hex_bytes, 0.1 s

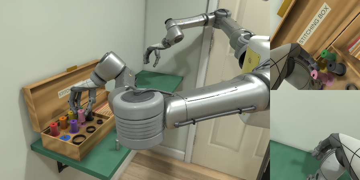R 103 331 1212, -20 98 -2, -76 -14 64, 47, tips 13 19 134, 25 82 136, 7 82 136, -12 83 132. L -200 391 694, -14 96 -23, 91 3 -42, 21, tips 15 -32 134, 24 -68 135, 6 -70 136, -11 -63 131. Base. Camera 498, 1 39 92, 100 -3 0

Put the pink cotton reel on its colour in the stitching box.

8008008008008008008C48008008008008008008008008008008008008087FF81A800800800F22800800800800800800800800800800800800800800800
